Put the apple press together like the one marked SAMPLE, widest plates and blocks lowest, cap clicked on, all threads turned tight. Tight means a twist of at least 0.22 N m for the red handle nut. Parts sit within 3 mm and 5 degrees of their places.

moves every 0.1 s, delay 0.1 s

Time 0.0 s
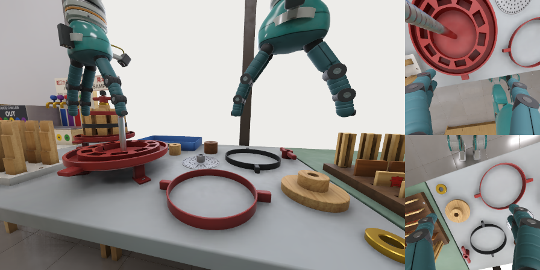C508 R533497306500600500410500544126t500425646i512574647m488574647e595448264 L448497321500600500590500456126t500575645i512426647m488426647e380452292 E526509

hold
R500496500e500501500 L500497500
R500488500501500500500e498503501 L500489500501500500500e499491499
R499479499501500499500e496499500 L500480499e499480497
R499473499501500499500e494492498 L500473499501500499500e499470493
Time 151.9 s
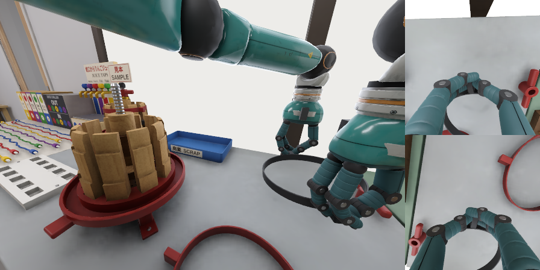C519 R554542288498600499400498497000t500493643i512497641m488513647e590470224 L567544341499600499589501454000t500506644i512503641m488486647e497476320 E546520

R514473500499482502500e504487494 L478475502499481502500
R514474501499482501500 L478475501499481502500
R513474502500482501500 L478475500499481502500
R513474503500482502500 L477475499499481502500
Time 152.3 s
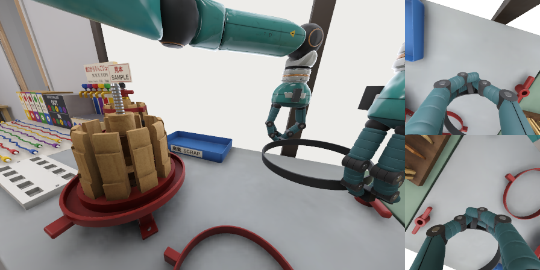C519 R559531287496600497405495469000t500493643i512497641m488513647e592464221 L557533342497600498598503481000t500506644i512503641m488486647e486470327 E546520

R513475504499483502500 L478475497499481502500m500531483
R513475506499483501500 L479475496499481502500
R512474507500482501500 L479475495499481502500
R512474508500482502500 L479474494499482502500
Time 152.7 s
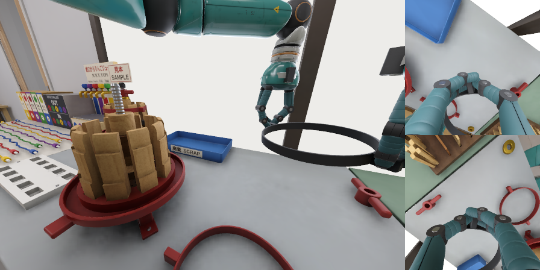C519 R565520289495600495417493445000t500493643i512497641m488513647e592460221 L547522341495600495599505509000t500506644i512503641m488486647e476463331 E546520

R511475509499482502500 L479474493499482502500
R510476510499482501500 L480475492500481502500
R508477511500482501500e488488511 L479476491499481502500t500475485
R507478512500482501500e486488512 L479477490499481502500
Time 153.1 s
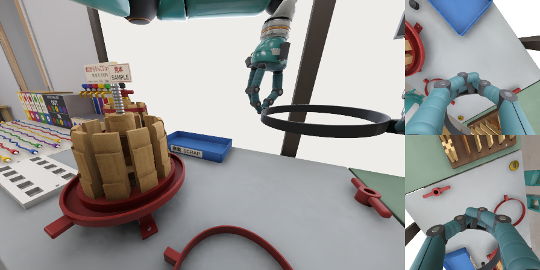C519 R570508294494599492438490422000t500493643i512497641m488513647e587455225 L537510337495600493592508539000t500506644i512503641m488486647e465456334 E546520

R505480513499482501500t500523486m500469483e483491514 L478478489499481502500
R502481514499482502500e480493515 L478480488499481502500
R500483515500483502500 L477482488499481502500
R498484515500483501500 L477482488499482502500
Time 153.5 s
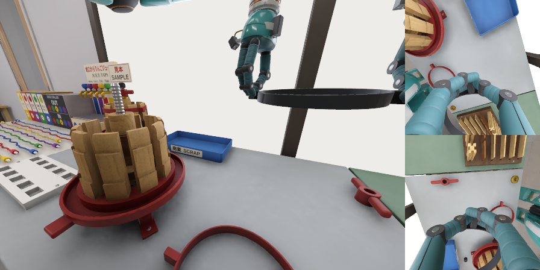C519 R572500299493599490460488409000t500493643i512496641m488513647e581452231 L529501333495599491579510560000t500507644i512503641m488486647e458452335 E546520

R492485512500486500500 L476483490499485502500
R484484509500490500500 L473484493499489501500m500532482
R470484506500495500500 L463484497
R455485504 L451485501500498501500e454490494
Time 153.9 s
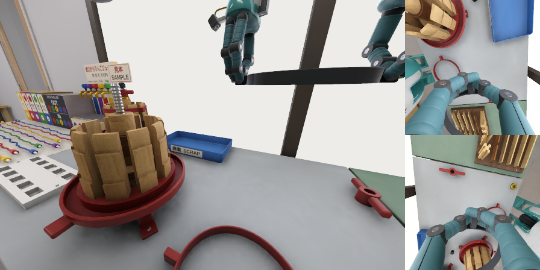C519 R568493304494599488480487403000t500493643i512496641m488513647e571450238 L519494328495599489564512576000t500507644i512503641m488486647e448448334 E546520

R445490502 L443490503
R441495502 L439496503
R440500502e480496510 L438501503
R440500502t500523487m500469482e476495510 L439501503
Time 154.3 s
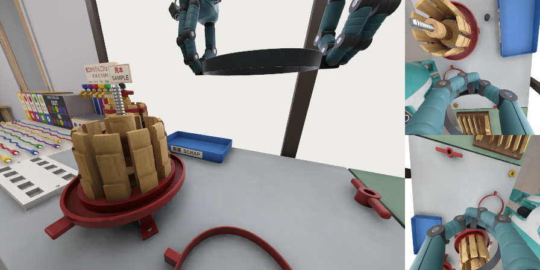C519 R545489306495599488482487402000t500493643i512496641m488513647e563447241 L496490329495599489562511577000t500507644i512503641m488486647e425446331 E546520

R440500502e471497511 L439500503
R440498502e466497511 L438499502
R439500502e462499511 L438500502
R441502502e460499509 L440502503
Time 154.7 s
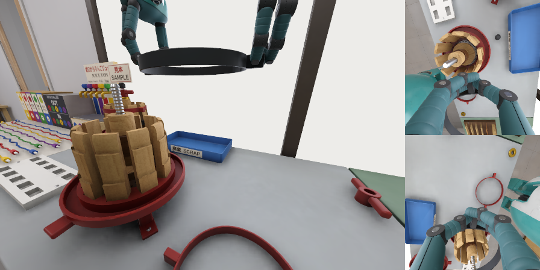C519 R516489307495599488482487402000t500493644i512496641m488513647e546445247 L466490330495599489562512577000t500507644i512503641m488486647e396445314 E546520

R448509502 L447510503t500476486m500532481
R456517501 L456518502
R464525501 L464525502
R470530501 L470529502500500500500e483503476
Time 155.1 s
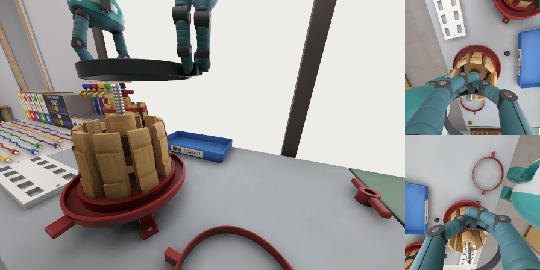C519 R495494308495599488482487402000t500493644i512496641m488513647e532449250 L445495331495599489563512577000t500507644i512503641m488487647e382444299 E546520

R477531501 L477530502
R484529501m500468481 L484528501
R492526500 L492525500
R498522500 L498521500
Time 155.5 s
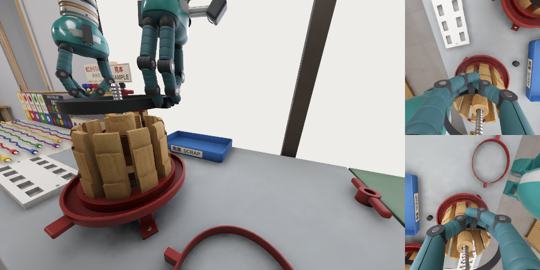C519 R485507308495599488482487402000t500493644i512496641m488513647e528456252 L436508331495599488563512577000t500507644i512504641m488487647e379445293 E546520

R500513500 L500512500
L500504500
R500500499 L500500500
hold
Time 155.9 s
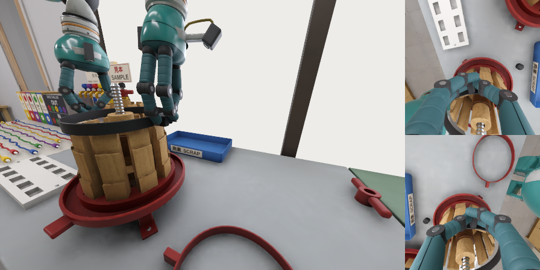C519 R485512308495599488482487403000t500493644i512496641m488513647e528457252 L435513332495599489563512577000t500507644i512504641m488487647e379444294 E546520

hold
hold
hold
R500501500t500522487m500468480
R500503500500501501500 L499501501500500501500
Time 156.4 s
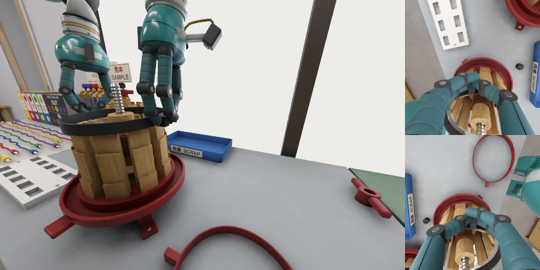C519 R485512308494599488482487403000t500492644i512496641m488513647e529458252 L435513332495599489563512577000t500507644i512504641m488487647e379444294 E546520

R499505500 L499503502500501501500m500533480
R499505500500501501500 L500503502500501501500
R499505500500502501500e503500499 L500503501500500501500
R500505500 L499504500
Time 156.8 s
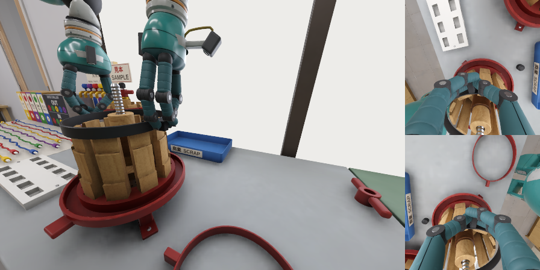C519 R485514308493599488481487403000t500492644i512496641m488513646e529459252 L435514332493599489564513576000t500507644i512504641m488487647e380444295 E546520

R500504500 L500504500
R500505500 L500504500
R500505500 L500505500
R500505500 L500505500
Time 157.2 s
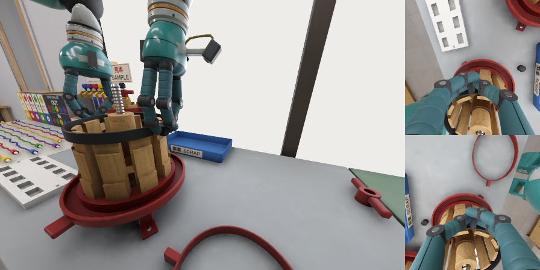C519 R485517308493599488480487403000t500492644i512496641m488513646e530460252 L435517332493599489564513576000t500507644i512504641m488487647e380444295 E546520

R500505500 L500505500
R500505500 L500505500
R500504500 L500505500t500477487
R500504500 L500504500
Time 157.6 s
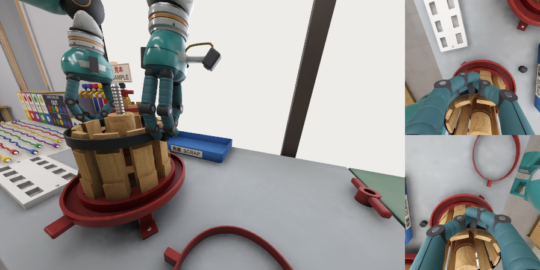C519 R485519308493599488480487403000t500492644i512496641m488513646e530461252 L435519332493599489564513576000t500507644i512504641m488487647e381444296 E546520

R500505500t500522488 L500504500
R500505500 L500505500
R500505500 L500505500
R500505500 L500505500
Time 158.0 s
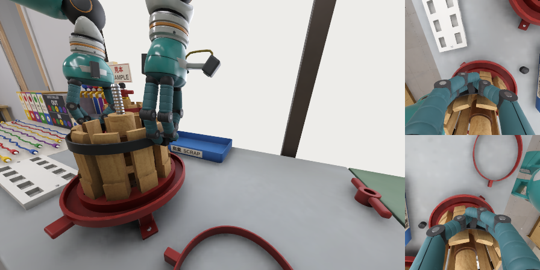C519 R485521308493599488480487403000t500492644i512496641m488513646e530462252 L435521333493599489564513576000t500507644i512504641m488487647e381444296 E546520

R500504500 L500504500
R500502500 L500503500
Rm500467479
hold
